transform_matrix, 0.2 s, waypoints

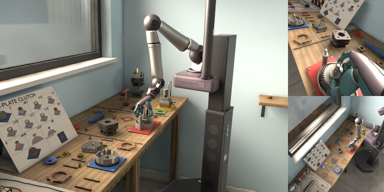R 221 351 60, -32 26 -91, 66 75 -2, 24, tips 19 20 107, 19 72 109, 6 45 63, -10 43 56, -22 42 51. Base. Camera -674 1647 618, 55 -79 -26, -82 -57 1
matrix: -0.677 0.664 -0.317 0.221 0.610 0.748 0.262 0.351 0.411 -0.015 -0.912 0.060; gripper: 0.024; thumb: 0.019 0.020 0.107; index: 0.019 0.072 0.109; middle: 0.006 0.045 0.063; ring: -0.010 0.043 0.056; little: -0.022 0.042 0.051
base: 0.000 0.000 0.000

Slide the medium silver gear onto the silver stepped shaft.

matrix: -0.677 0.664 -0.317 0.221 0.610 0.748 0.262 0.351 0.411 -0.015 -0.912 0.067; gripper: 0.028; thumb: 0.016 0.018 0.106; index: 0.016 0.076 0.108; middle: 0.006 0.044 0.074; ring: -0.010 0.041 0.064; little: -0.022 0.039 0.058
